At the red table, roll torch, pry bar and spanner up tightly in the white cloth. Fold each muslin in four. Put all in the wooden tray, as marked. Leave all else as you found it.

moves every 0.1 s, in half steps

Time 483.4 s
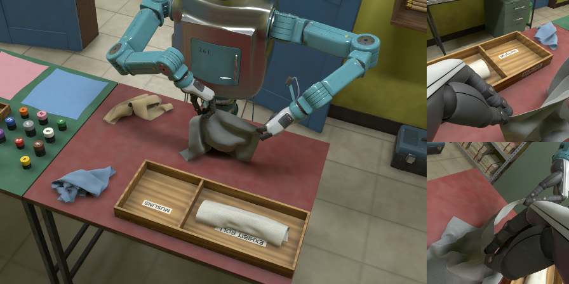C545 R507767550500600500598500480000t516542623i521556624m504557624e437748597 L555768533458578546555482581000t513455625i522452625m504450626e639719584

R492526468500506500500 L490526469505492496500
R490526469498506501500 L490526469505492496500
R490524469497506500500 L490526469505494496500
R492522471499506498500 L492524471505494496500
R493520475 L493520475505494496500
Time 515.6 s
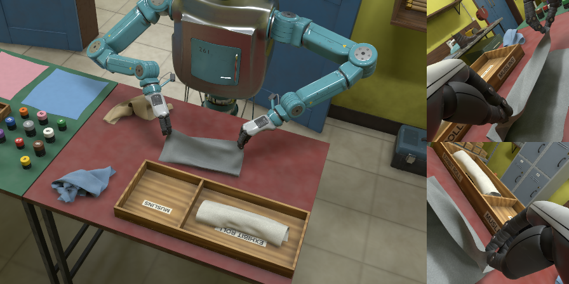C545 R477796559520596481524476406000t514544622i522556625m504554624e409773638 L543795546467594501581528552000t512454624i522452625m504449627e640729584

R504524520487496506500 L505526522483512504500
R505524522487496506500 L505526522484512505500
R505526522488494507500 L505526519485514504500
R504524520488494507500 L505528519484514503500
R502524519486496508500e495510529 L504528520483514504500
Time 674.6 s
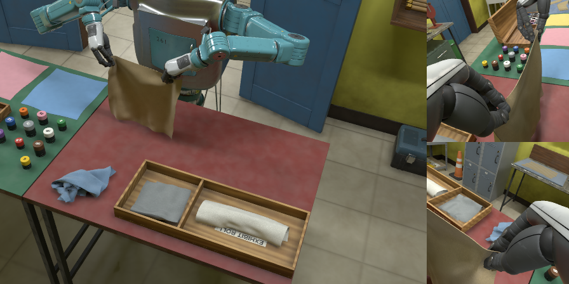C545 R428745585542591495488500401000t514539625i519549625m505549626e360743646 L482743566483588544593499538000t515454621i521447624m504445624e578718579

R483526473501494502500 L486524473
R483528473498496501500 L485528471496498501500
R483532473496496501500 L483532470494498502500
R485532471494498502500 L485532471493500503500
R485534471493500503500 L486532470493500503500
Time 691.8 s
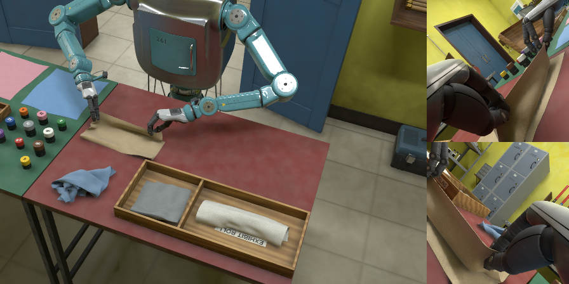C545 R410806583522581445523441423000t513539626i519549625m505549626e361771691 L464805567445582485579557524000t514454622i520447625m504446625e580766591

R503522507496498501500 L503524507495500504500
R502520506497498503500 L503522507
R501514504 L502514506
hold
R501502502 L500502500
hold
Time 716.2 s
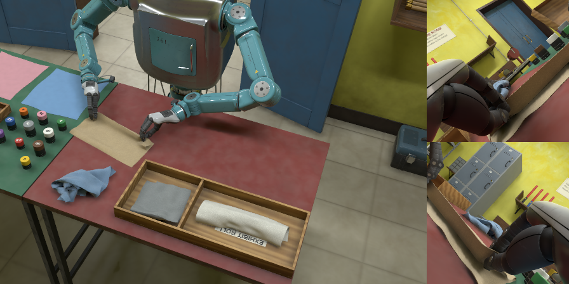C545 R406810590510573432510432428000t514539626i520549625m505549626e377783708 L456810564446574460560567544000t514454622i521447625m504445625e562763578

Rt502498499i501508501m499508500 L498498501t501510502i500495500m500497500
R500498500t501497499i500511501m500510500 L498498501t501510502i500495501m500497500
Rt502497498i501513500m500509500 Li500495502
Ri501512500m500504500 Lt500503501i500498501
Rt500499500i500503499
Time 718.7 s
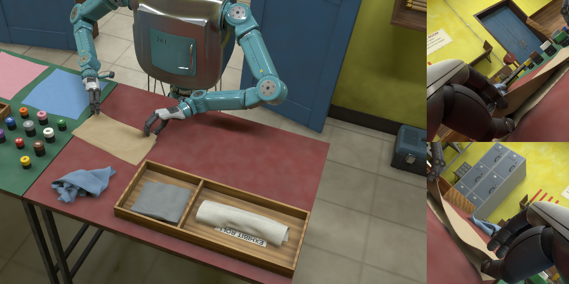C545 R407810597513573433514432428014t515532625i521562626m504562625e376779714 L461810570444574463562567541015t515468624i521438625m504438625e568762580

R501498517500496500500t500499500 L515500516500504500500
R501496514501494502500 L514498514502506499500
R500492513503492500500t500498500i500501500m500502500 L513494513500510497500t500503500i500498500m500497500
R496486511507484502500t500498500i500502500m500503500 L512488506502518493500
R495480509511476504500m500502500 L511482504505526491500t500503500i500497500m500497500
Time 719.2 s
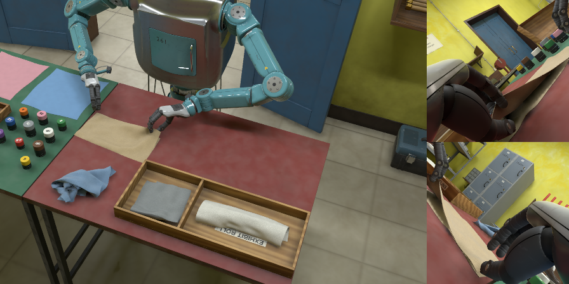C545 R407808601518576437522435428018t515530625i521563626m504564625e371773715 L465808573443576470568564535019t515470624i521436625m504436625e573758581

R492478506514472504500t500497500i500504500m500503500 L511480501506528488500t500503500i500497500m500497500
R492478506514472504500t500498500i500502500m500501500 L511478501506528488500t500503500i500497500
R494480505511478504500t500497500i500503500m500503500 L508480501506524488500m500498500
R493484503507484502500 L507484502504518492500
R494492502504492502500
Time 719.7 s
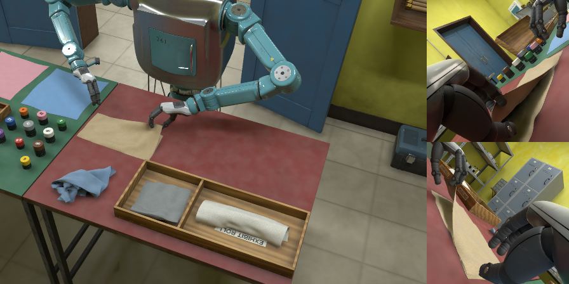C545 R405803602527582449539443428025t515527625i521567626m504567625e356753705 L467804574446582484580557522025t515473624i521433625m504433625e577747580

L500498500502502499500
R501498502
L500500500
hold
hold
hold
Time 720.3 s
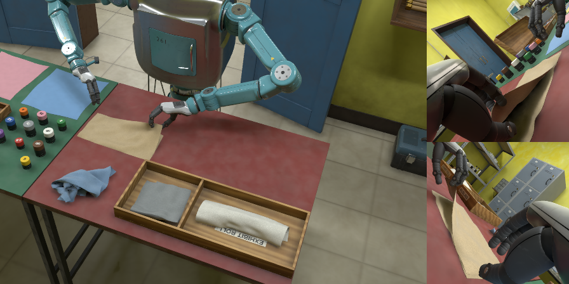C545 R405803603527582450539443428025t515527625i521567626m504567625e355751705 L467804574446583485580556522025t515473624i521433625m504433625e578746580

R513498487503500500500m500499500
R526496474506500501500t500502500i500498500m500498500
R530494468508502504500
R530496471508504504500
R532494469509504505500t500502500i500498500m500498500e495510450
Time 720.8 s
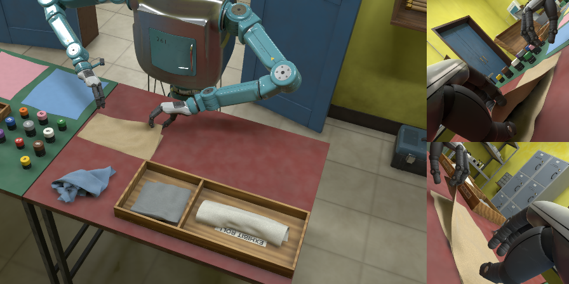C545 R412802596524585454539448424022t515529625i521565626m504565625e352750694 L467804574446583485580556522025t515473624i521433625m504433625e578746580

R540494463512502506500
R549494455513502507500t500503500i500497500m500498500
R550496454513504507500t500504499i500497499m500499500
R549500458512504506500t501508498i500494498m500498499
R542506463511504504500t500501500i500499500m500498500
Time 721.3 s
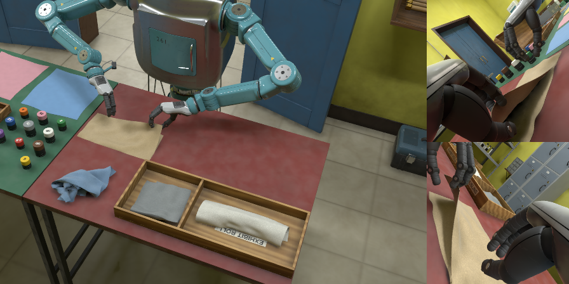C545 R424802586518592464539460417012t516535624i521560624m504563625e354757676 L467804574446583485580556522025t515473624i521433625m504433625e578746580

R535512467508504504500t500500501i500500501
R532516469505504503500t499500500i500501500m500500501
R531520472505504503500t499500500i500499500m500499500
R531520475507504502500t500501500m500498500
R528518477507504502500
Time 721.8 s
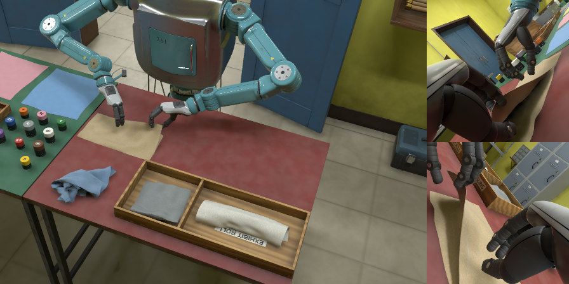C545 R432806578514594469537466413011t515534624i521560625m504561625e360765662 L467804574446583485580556522025t515473624i521433625m504433625e578746580

R525516480505502503500
R520514484504502502500
R510508490e509502482
hold
R500500500
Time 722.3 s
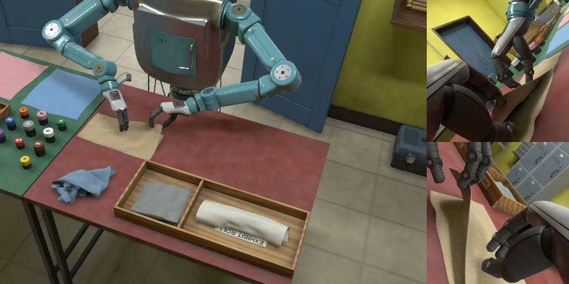C545 R435809575512595472536469412011t515534625i521560625m504560625e364767657 L467804575446583485580556522025t515473624i521433625m504433625e578746580

hold
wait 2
R500504500
R499506498
R500506497
R500506500
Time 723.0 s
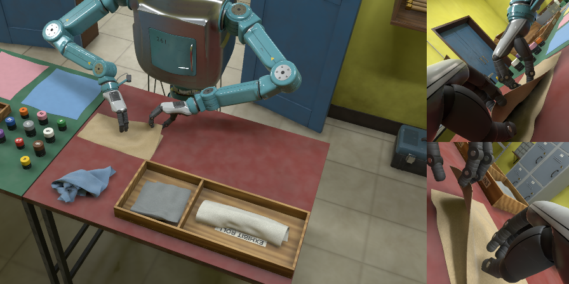C545 R435810575512595472536469412010t515534625i521560625m504560625e364768657 L467804574446583485580556522025t515473624i521433625m504433625e578746580

R500508500
R500508500
R500506500
R500506500498500501500
R500506500
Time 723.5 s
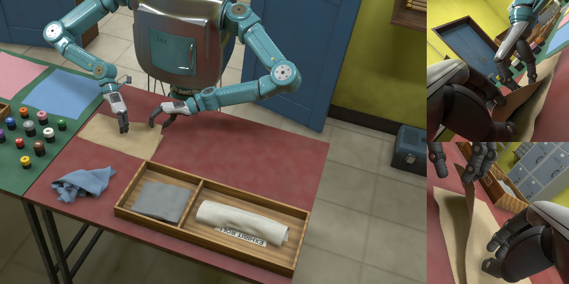C545 R435812575512595471536469412010t515535624i521560625m504560625e364769657 L467804574446583485580556522025t515473624i521433625m504433625e578746580

R500506500t500499500
R499508498
R500500500
hold
Rt500497501
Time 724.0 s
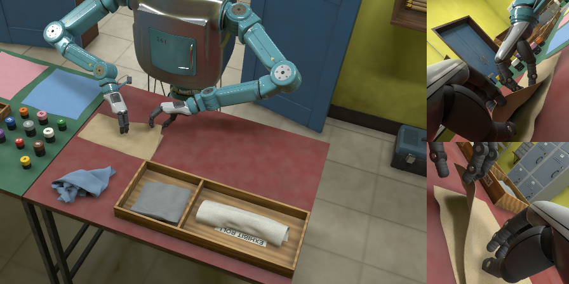C545 R436812575512595471537469412010t515535624i521560625m504560625e364769657 L467804575446583485580556522025t515473624i521433625m504433625e578746580

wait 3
Rt500497500
R499502498
R499504498
hold
hold
R500504500
hold
hold
Rt499497501 L503498497i500499500
L506496498t500501500m500499500
L509494498
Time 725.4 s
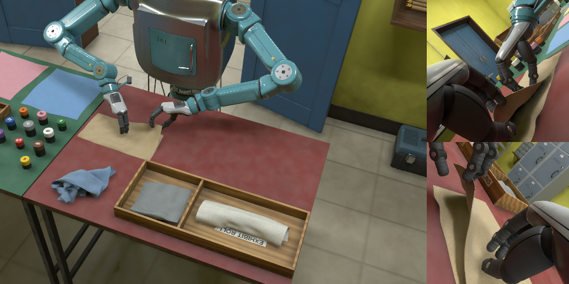C545 R436812575512595471537469412011t515534624i521560625m504560625e365769657 L468803574446583485580556522026t515474624i521433625m504433625e578746580

R499506498 L512494498t500502500i500499500m500498500
L515494496m500499500
R500504500t499497501 L513494494i500498500m500499500
L513494494m500499500
L513492494t500502500i500498500m500498500
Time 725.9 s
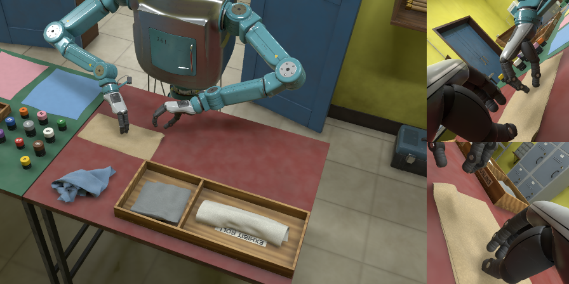C545 R436812575512595471537469412011t515534624i521560625m504560625e365769657 L471802573446583485580556522029t515475624i521431625m504431625e582745582

Rt500497501 L515490493500504497500
L517488489501506494500t500503500i500497500m500497500
L520488484501510492500
Rt500497501 L522486482504514489500t501503500i500497500m500498500
L523484481503516487500t501503500m500498500
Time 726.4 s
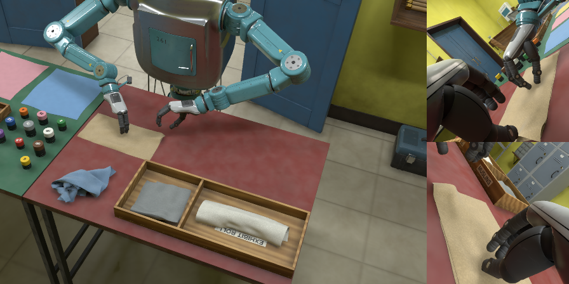C545 R436812575512595471537468412011t515534624i521560625m504560625e365769657 L476798571450586489584551517036t515478624i521427625m504427625e585738584

L521484481503516487500t500503500i500498500m500498500
L519486482502514490500m500498500
R499506498 L516490487502510493500
L509496492501504494500t500501500
hold
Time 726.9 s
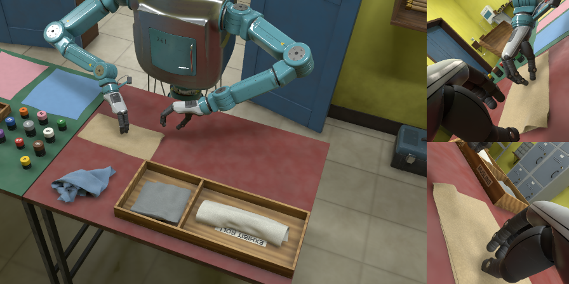C545 R436812575512595471537469412011t515534625i521560625m504560625e365769657 L481795567456590496589544509041t515481624i521425625m504425625e586731584

hold
R498504501
hold
hold
R499498498t500496501 L497500500
R497488500t500495501m500501500 L496500498
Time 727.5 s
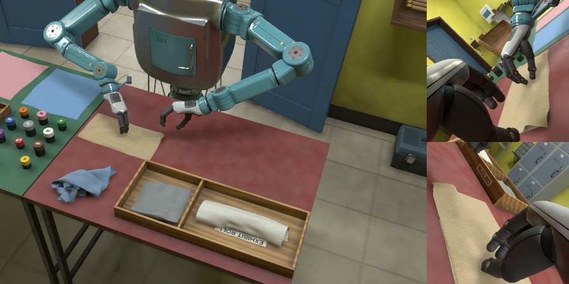C545 R435811575512595471537469412012t515533625i521560625m504560625e364769657 L481796567456590496590544509041t515481624i521425625m504425625e586731583

R493478501 L493500498
R487470500500500500500t500499499i500502500m500502500 L487500497500502500500t500501500i500499500m500499500
R474468500500496500500t500501499 L476500496501506494500
R460466501500490500500t500501499i500502500 L465500495501510489500t500503500i500497500m500497500
R444464501499486498500t500499500i500502500m500502500 L452498495500516484500t500502500m500498500e430464458
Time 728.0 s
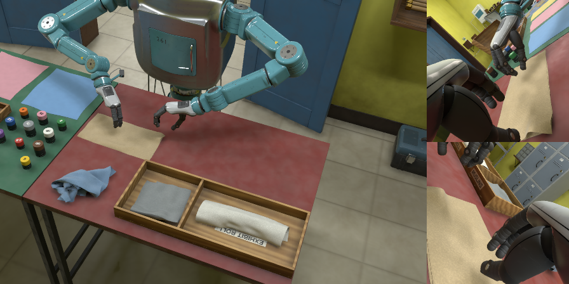C545 R429803575513595471541469414016t515531624i521562625m504562625e360762659 L475795566461592498592539504045t515483624i521423625m504423625e579727579

R434464502499484498500t500498500i500503500m500503500 L447500494499518480500t500503500i500497500m500498500e420462459
R429466501499484498500t500498500 L442500495498518478500m500498500e410464462
R429466498497484497500t500498500i500502500m500502500 L436502497499518480500t500503500i500498500m500498500e410474468
R433468497499482498500 L430504502499520480500m500498500e403482473
R438472493500482500500t500498500i500502500m500502500 L425510506496520480500t500502500i500498500m500498500
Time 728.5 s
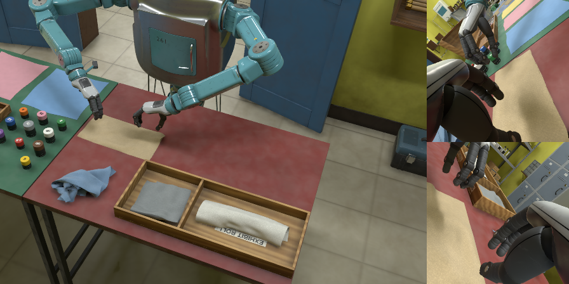C545 R411794575518594472553467422021t515529624i521565625m504565625e352744666 L459797566479598503597521486051t515486624i521421625m504420625e556720569

R440474489500482500500 L421512510495520481500
R443476490500480500500t500498500i500502500m500502500 L418514513495522481500t500502500i500497500m500498500
R448474490500478500500 L420514513495522481500
R451476491502480499500 L425516512495520484500t501502500m500498500
R457480491502482499500 L438520512494516487500
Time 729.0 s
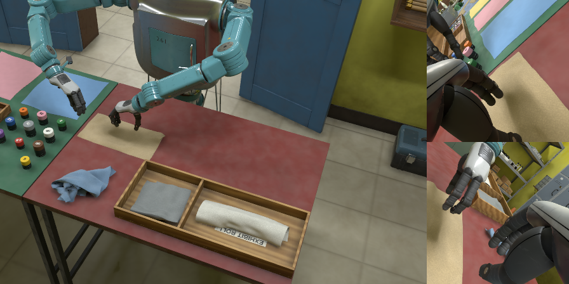C545 R396788572523594476565467432025t515527624i521567625m504567625e351741667 L439801569496600501594504467056t515488624i521418625m504418625e528721567

R463484489499484498500 L453524509497512490500
R473490489500486500500 L473528504e467536504
R480492488500490500500 L486530501e490542500
R486494489500494500500 L494528499
R488494492500496500500 L498522501
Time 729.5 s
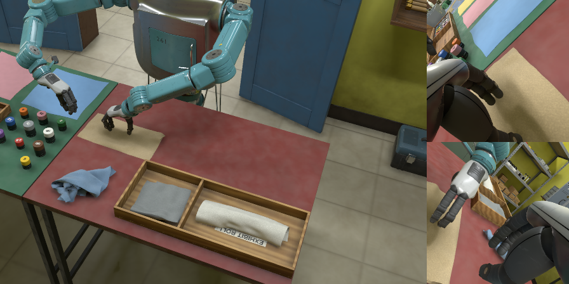C545 R390785570526594478571466439025t515527624i521567625m504567625e352743663 L433808570500600500593500464056t515489624i521418625m504417625e519730569

L501516502
R499500498500498500500
L502500499
R498500501
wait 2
L500502500
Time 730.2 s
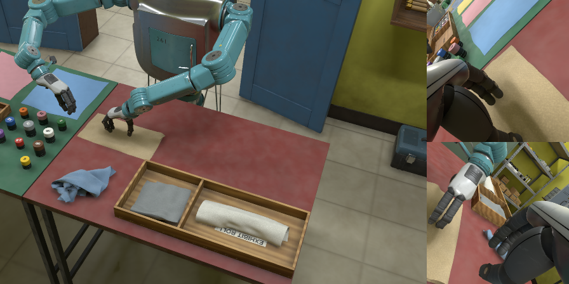C545 R390785569526594479572466440025t515527624i521567625m504567625e353743662 L434809570500600500593500464056t515489624i521418625m504417625e519731569

L500506500
L500510500
L500512500
L500510500499500498500
L500508500
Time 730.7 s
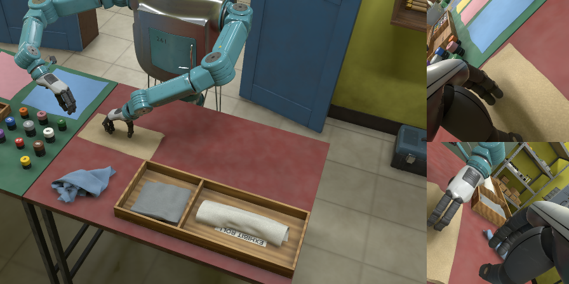C545 R390785569526594479572466440025t515527624i521567625m504567625e353743662 L434811570500600500593500464056t515489624i521418625m504417625e519733569

hold
hold
hold
L500502500
L500504500
L500506500
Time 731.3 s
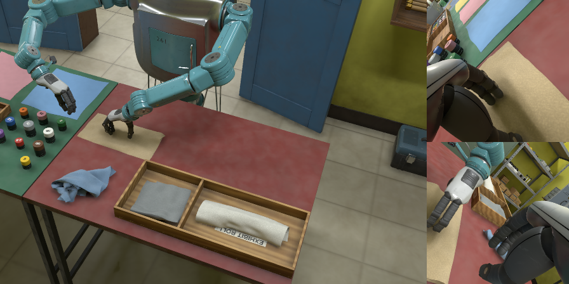C545 R390785569526594479572466440025t515527624i521567625m504567625e353743662 L434812570500600500593499464056t515489624i521418625m504417625e518733569

L500506500
L500508500
L500508500
Lt500497500i500502500m500501500
Lt500492500i500504500m500502500
